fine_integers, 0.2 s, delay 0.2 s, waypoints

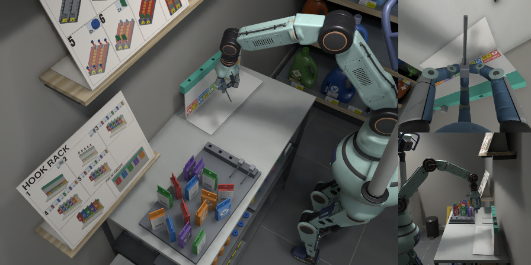R 587 74 1063, 13 -12 -98, 95 31 9, 15, tips 0 -17 146, 14 9 146, -12 7 144. Base. Camera 107 1094 2184, 31 -53 -79, -86 -50 0
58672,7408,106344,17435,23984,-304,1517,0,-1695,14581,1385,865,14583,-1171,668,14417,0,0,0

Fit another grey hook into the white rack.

65231,-1169,110678,11949,27197,264,68,0,-838,14214,393,-52,13980,-529,275,14064,4,-12,0
